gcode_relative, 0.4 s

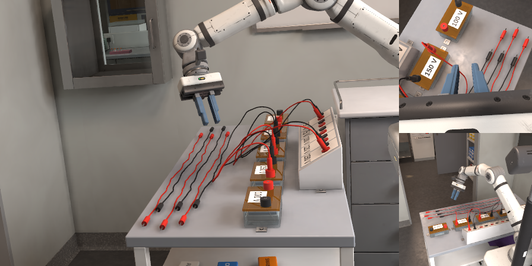R 642 265 197, -31 49 -81, 84 54 0, 21. Camera 351 1624 516, 22 -94 -25, -97 -21 -9

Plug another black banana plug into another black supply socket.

G91 G1 X16.6 Y37.9 Z-36.9 A7.3 B4.5 C-13.2 S21.1
